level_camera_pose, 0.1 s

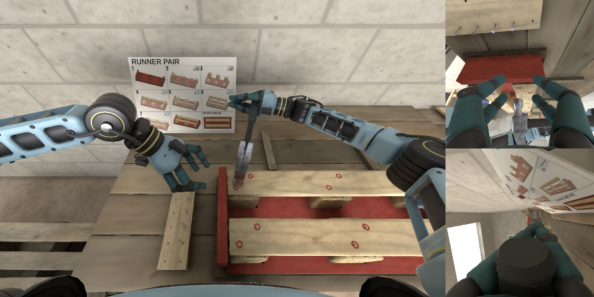R 46 322 486, -97 -3 25, -5 100 -7, 0, tips 19 21 128, 19 30 141, -19 13 140, -19 -10 139. L -63 360 207, 57 82 -5, 9 0 100, 41, tips 19 28 131, 19 -29 131, -19 -29 131, -19 29 131. Base. Head 0 50. Camera 489, 0 77 63, 100 0 0
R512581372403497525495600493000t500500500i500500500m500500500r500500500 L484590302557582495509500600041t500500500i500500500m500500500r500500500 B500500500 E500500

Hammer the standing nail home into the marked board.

R511580371403498525495599488000t500532467i500441479m500490498 L481589302546589496507501600021t500488500i500512500m500512500r500488500
